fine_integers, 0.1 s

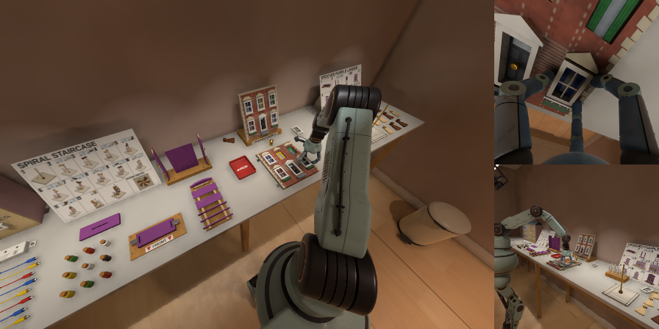R 406 -422 33, -1 2 -100, 0 -100 -2, 57, tips 0 -46 147, 27 16 146, -28 16 147. Base. Camera 35 173 745, 55 -31 -78, -49 -87 0
40612,-42241,3297,-31207,15,223,5721,0,-4624,14736,2688,1645,14601,-2751,1647,14662,0,0,0

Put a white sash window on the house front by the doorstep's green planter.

40609,-42240,3647,-31192,22,244,8453,0,-5534,14686,4400,2548,14650,-4417,2551,14612,3,19,0
